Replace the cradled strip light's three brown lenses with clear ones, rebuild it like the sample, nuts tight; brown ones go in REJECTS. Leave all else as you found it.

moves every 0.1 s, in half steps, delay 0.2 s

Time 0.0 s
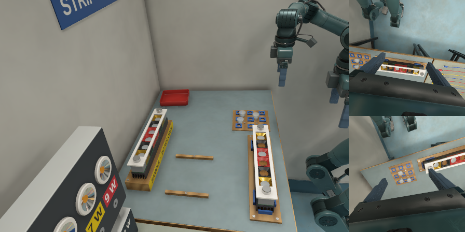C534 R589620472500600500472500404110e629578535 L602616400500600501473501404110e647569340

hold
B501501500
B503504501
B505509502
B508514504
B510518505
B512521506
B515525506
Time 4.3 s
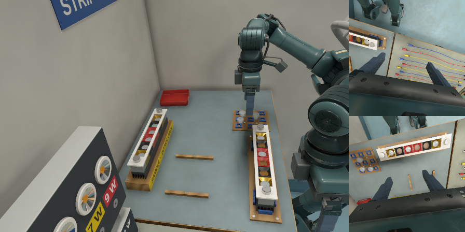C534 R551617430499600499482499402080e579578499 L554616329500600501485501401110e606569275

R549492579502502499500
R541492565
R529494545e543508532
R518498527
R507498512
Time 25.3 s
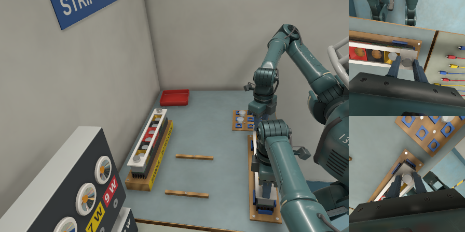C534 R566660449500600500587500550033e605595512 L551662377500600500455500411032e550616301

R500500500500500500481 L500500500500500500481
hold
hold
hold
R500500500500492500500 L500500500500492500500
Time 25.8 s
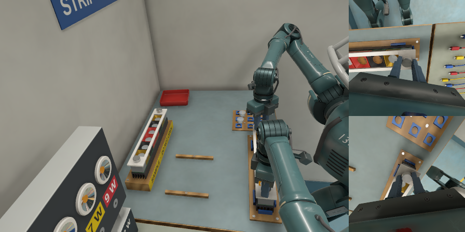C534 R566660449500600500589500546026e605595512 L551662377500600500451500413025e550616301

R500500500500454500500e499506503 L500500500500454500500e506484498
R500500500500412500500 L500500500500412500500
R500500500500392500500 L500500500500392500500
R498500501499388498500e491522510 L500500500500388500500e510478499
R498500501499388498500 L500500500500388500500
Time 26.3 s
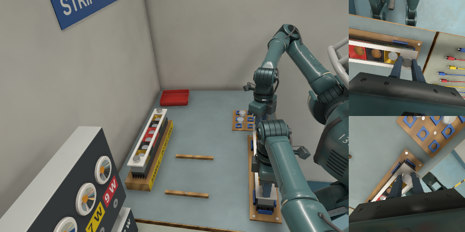C534 R566660450500600500561500579025e604599514 L551662377500600500492500400024e551613301

R499500498500388500500 L500500500500388500500
R499500498500388500500e490518508 L500498500500388500500e511474501
R499500498500388500500 L500498500500388500500
R499500498500388500500 L500498500500388500500
R499500498499388498500e491518503 L500498500500388500500e513474502
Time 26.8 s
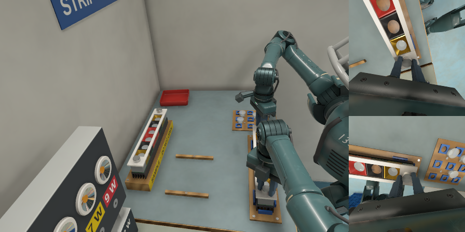C534 R566660450500600500463500593025e601604516 L551662377500600500582500443024e554607300

R499500498499388498500 L501498502500388500500
R499500498500388500500 L501498502500388500500
R501500497497390499500e493516504 L501498502500388500500e516474503
R501500497497390499500 L501498502502388499500
R501500497499388498500 L501498502502390499500
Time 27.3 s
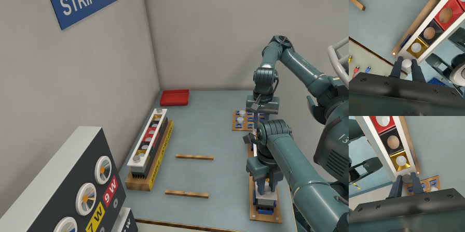C534 R566660450500600500403500525025e599608517 L551662376500600500595500533024e557602301

R501500497499388498500e490514501 L501498502502390499500e517470507
R501500497499388498500 L501498502502388499500
R501500497499388498500 L501498502502388499500
R502500499499388498500e492514501 L501498502502388499500e520470508
R502500499499388498500 L501496502502388499500
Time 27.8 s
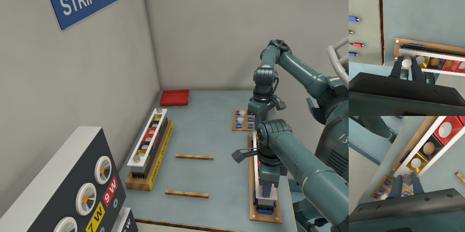C534 R566660450500600500437500423025e597614518 L550662376499600500510500600024e562593302

R502500499501388497500 L501496504502388499500
R502500499502388499500e491514499 L501496504502388499500e527468512
R502500499500388500500 L501496504502388499500
R500500500500394500500 L499496503502396499500
R500500500500434500500 L499496503502436499500
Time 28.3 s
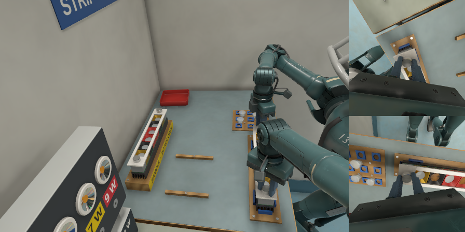C534 R566660450500600500535500406025e595618518 L551662376500600499419500559024e568584306

R500500500500476500500 L499496503502476499500
L501496502
hold
R500500500500500500510 L501496502503502501510
R500500500500500500509 L501496502502502499509
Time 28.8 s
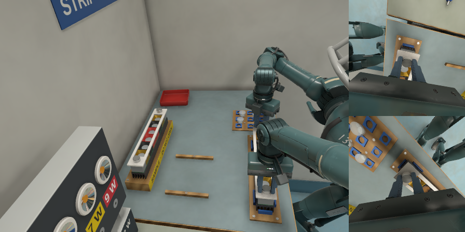C534 R566660450500600500569500427025e594620518 L550662376500600499403500522024e570582307

L500498500500500500500
R500500500
R500500500500508500500 L500502500500508500500
R500500500500546500500e506486500 L502502499500548500500
R500500500500588500500 L500500500500588500500
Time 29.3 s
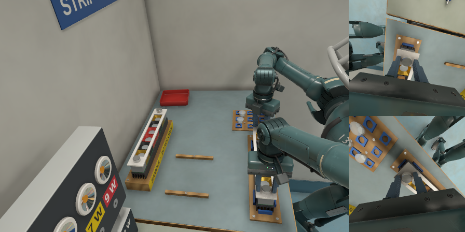C534 R566660450500600500568500427034e594620518 L550661376499600500403499523033e570582307

R500498500500608500500 L499500498498606501500e477528487
R500500500500612500500 L499500498499610503500
R500500500500612500500e508482499 L500500500501612502500
R502500499500612500500 L500502500500612500500
R500500500500612500500e510482499 L500502500498612501500
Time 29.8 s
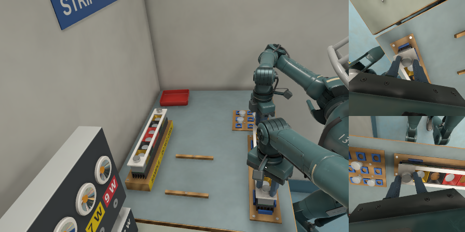C534 R566660450500600500490500400034e596615518 L550661376499600500453500588033e564590303

R500500500500612500500 L500500500500612500500e485526493
R500498500500612500500 L500500500500612500500
R500500500500610500500 L499500498500612500500
R500500500500610500500e509482497 L500500500501612502500
R499500498501612502500 L500500500501610502500e488522496
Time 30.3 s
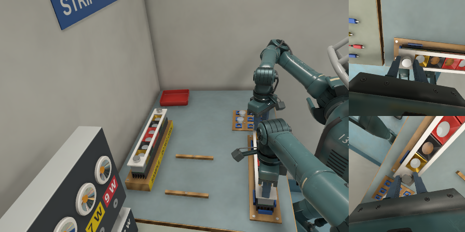C534 R566659450500600500409500458034e598611518 L551661377500600500553500585033e559598301

R499500498501612502500 L500500500500610500500
R500500500500612500500 L500500500500612500500
R500500500500612500500e511482496 L500502500500612500500e487522500
R500500500500612500500 L499500498498612501500
R500500500500612500500 L500500500500612500500
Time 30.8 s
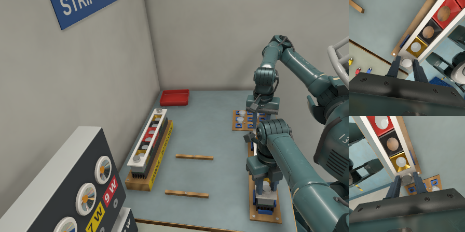C534 R566660450500600500412500548034e600607517 L551661377500600501600500508033e556604300

R500500500501612502500e511478494 L500500500500612500500e489522499
R500500500501610502500 L500500500500612500500
R500498500500610500500e512476492 L500500500500612500500
R500500500500612500500 L500502500500612500500e492518501
R500500500500612500500 L500500500500612500500
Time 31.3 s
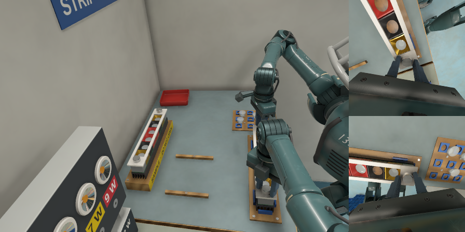C534 R566659450500600500507500600034e603600515 L551661377500600500549500413033e552611301

R500500500500612500500 L500500500500612500500
R500500500500604500500e511474488 L500502500500604500500e491518503
R500500500500566500500 L500500500500564500500
L500500500500524500500
R500500500
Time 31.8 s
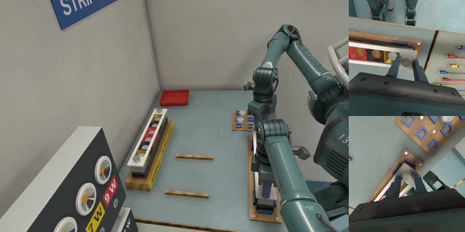C534 R566659449500600500587500550034e606595512 L551661377500600500455500411033e550615301

R500500500500500500481 L500500500500500500481
hold
R500500500
hold
R500500500500492500500 L499500498500490500500
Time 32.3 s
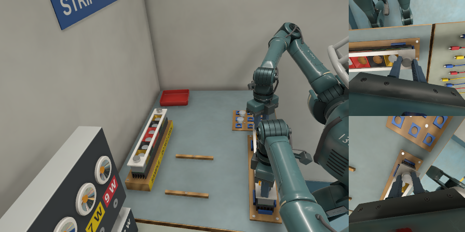C534 R566660450500600500589500546025e606595512 L551661377500600500451500413025e550616301

R500500500500454500500 L499500498500452500500
R500500500500412500500 L499500498498412501500
R500500500500392500500 L499500498500392500500e512476498
R497500499500388500500 L499500498500388500500
R497498499500388500500e491516505 L499500498500388500500
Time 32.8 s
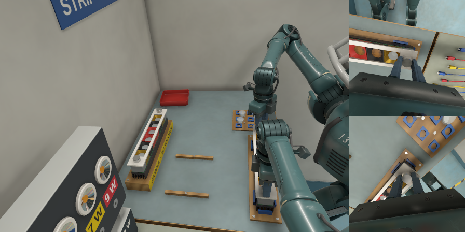C534 R566660450500600500561500579025e604599514 L551661377500600500492500400024e551613301

R497498499500388500500 L500500500500388500500
R499498498500388500500 L500500500500388500500e511476501
R499498498500388500500 L500498500500388500500
R499498498500388500500 L500498500500388500500
R499498498500388500500e491516503 L500498500500388500500e513474502
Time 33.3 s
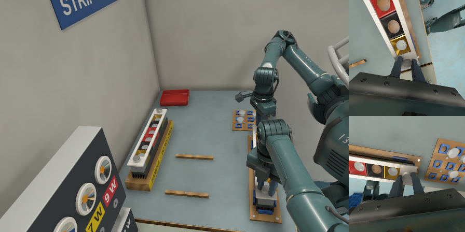C534 R566659450500600500463500593025e601604516 L551661377500600500582500443024e554607300

R499498498500388500500 L500498500500388500500
R499498498499388498500 L500498500502388499500
R499498498499388498500e492514503 L500498500502388499500e515474501
R501498497499390498500 L500498500502388499500
R501498497500388500500 L500498500502388499500
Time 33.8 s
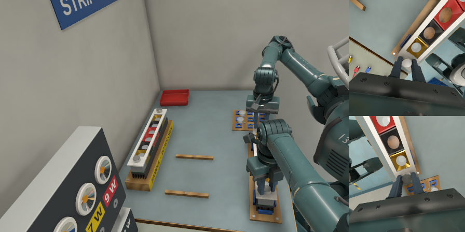C534 R566659450500600500401500515025e599609517 L550661376500600500591500542024e558601300

R501498497499388498500e492516501 L500498500501388497500e516472505
R499498498499388498500 L500498500501388497500
R501498497499388498500 L500498500502390499500
R502498499500388500500e492514501 L501498502502390499500e522470507
R502498499502388499500 L501498502502388499500
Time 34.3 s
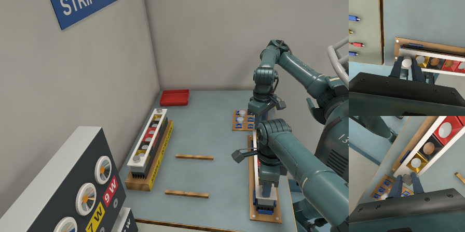C534 R566659450500600500437500422025e596614518 L550661376500600500510500600024e562593302

R502498499502388499500 L501496502502388499500
R502498499501388497500e489514499 L501496502502388499500
R503498501501388497500 L501496502502388499500
R501498502500396500500e494508500 L501496502502396499500e527466516
R500498500500434500500 L500496500500434500500
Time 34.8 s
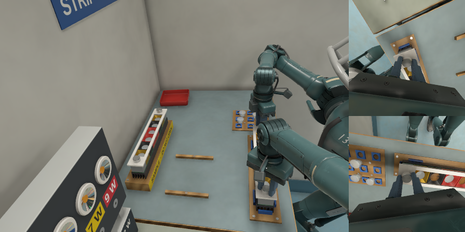C534 R566659450500600500535500406025e594618518 L550661376500600500419500559024e568585305

L500496500500476500500
R500498500500496500500
hold
hold
hold
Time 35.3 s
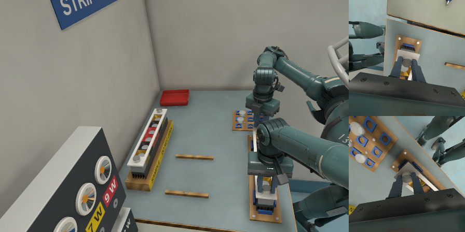C534 R566659450500600500569500427025e594619518 L550661376500600500403500523024e570582307

hold
hold
R503496501
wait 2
R500496500502500499510 L500496500500500500510
R500496500502500499508 L500496500500500500508
R500498500500500500500
hold
R502502499500524500500 L500502500500524500500
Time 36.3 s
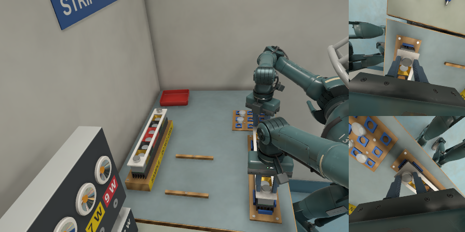C534 R566659450500600500569500427033e594619518 L550661376500600500403500523032e570582307

R502502499500568500500 L499502498500568500500
R500500500500600500500e511482501 L499500498500600500500
R500498500500612500500 L500500500500612500500
R500498500500612500500 L500500500501612502500e479530488
R500500500500612500500 L500502500501612502500
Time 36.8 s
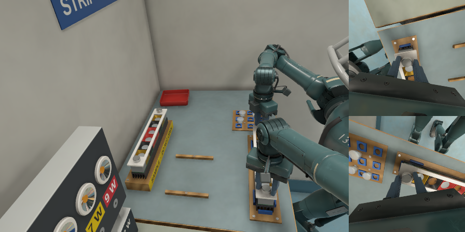C534 R567659450500600500511500401033e595616518 L550661376500600500436500577032e566588303

R500500500500612500500 L502500499499612503500
R500500500501612502500e510482499 L500500500498612501500
R500500500501612502500 L500500500500612500500
R500500500500612500500 L500500500500610500500e487524494
R499500498498612501500e509482497 L500502500501610502500
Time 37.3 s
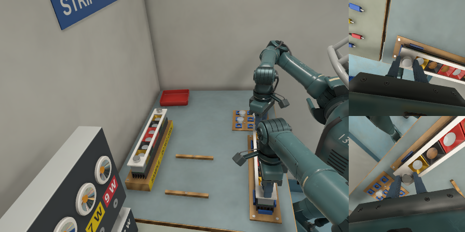C534 R566659450500600500420500440033e597612518 L550661376500600500534500594032e560597301

R500500500500612500500 L500500500500612500500
R500500500500610500500 L501500497500612500500
R500500500500610500500e511480496 L500500500500612500500e487524498
R500500500501612502500 L501500502500612500500
R500500500501612502500 L500500500500612500500
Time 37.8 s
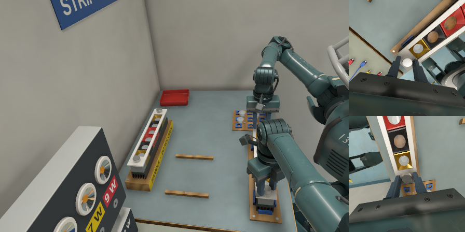C534 R566659450500600500404500529033e599609517 L551661376500600501596500529032e557602300

R500500500500612500500e509480495 L498502501500612500500e489522499
R500498500500612500500 L500502500500612500500
R500498500500612500500 L500500500500612500500
R499500498500612500500e510476492 L500500500500612500500e490520501
R500500500500612500500 L500500500500610500500
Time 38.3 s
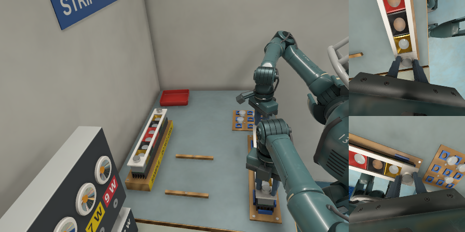C534 R566659450500600500487500599033e602602516 L551661377501600500565500424032e553610300

R500500500501612502500 L502500499500612500500
R500502500501612502500e511476490 L500500500500612500500e491518503
R500500500500610500500 L500500500500612500500
R500498500500610500500e514472487 L500500500500612500500
R500500500500612500500 L500502500500612500500
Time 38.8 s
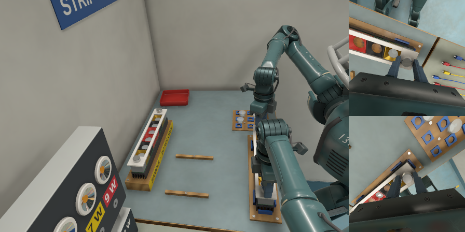C534 R566659450500600500579500562033e605596513 L551661377500600500468500405032e550615301

R500500500500588500500 L500500500500586500500e494512502
R500500500500542500500 L500500500500542500500
hold
R500500500500500500500
R500500500500500500481 L500500500500500500481
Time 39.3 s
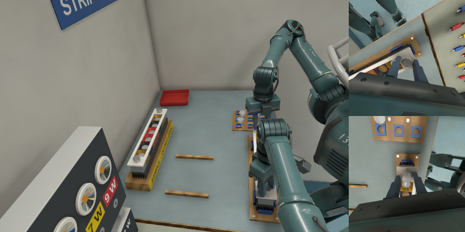C534 R566659450500600500600500506033e607592511 L551661377500600500420500440032e549618302

hold
hold
hold
hold
hold
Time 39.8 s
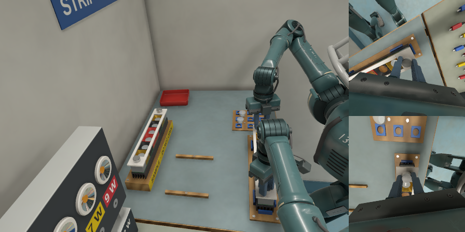C534 R566659450500600500600500506024e607592511 L551661377500600500420500440024e549618302

R500500500500476500500 L500500500500474500500
R500500500500430500500 L500500500500430500500
R500500500500400500500 L498500501500400500500e509480497
R500498500500390500500e491522510 L498500501500390500500
R498498501500388500500 L497500499500388500500
R497498499500388500500 L499500498500388500500
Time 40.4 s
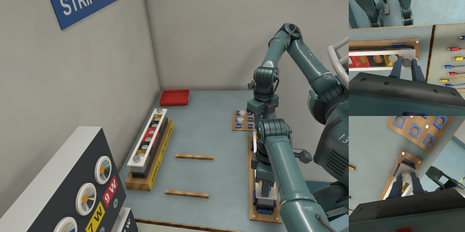C534 R566659450500600500577500564024e605596513 L551661377501600500472500404024e551615301

R499498498500388500500e488520508 L499500498498388501500e510476499
R499498498500388500500 L499498498500388500500
R500498500500388500500 L500498500500388500500
R500498500500388500500e491518505 L500498500500388500500e513476502
R500498500502388499500 L500498500500388500500
